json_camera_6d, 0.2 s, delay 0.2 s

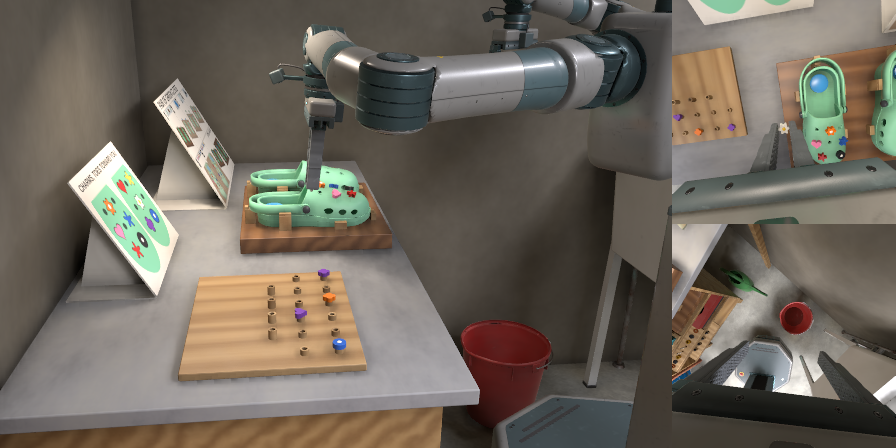R 460 -343 1697, 0 94 34, 80 -20 57, 128. L -46 -84 1260, -10 94 32, -11 -33 94, 20. Base. Camera 501, 0 -94 -34
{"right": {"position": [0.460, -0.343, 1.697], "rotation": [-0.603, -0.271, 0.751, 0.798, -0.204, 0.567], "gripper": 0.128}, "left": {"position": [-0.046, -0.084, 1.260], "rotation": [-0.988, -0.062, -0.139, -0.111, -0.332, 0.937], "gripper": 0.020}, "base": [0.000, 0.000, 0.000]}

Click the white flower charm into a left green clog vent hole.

{"right": {"position": [0.460, -0.343, 1.697], "rotation": [-0.603, -0.271, 0.751, 0.798, -0.203, 0.567], "gripper": 0.128}, "left": {"position": [-0.036, -0.148, 1.350], "rotation": [-0.982, -0.116, -0.152, -0.104, -0.341, 0.934], "gripper": 0.000}, "base": [0.000, 0.000, 0.000]}
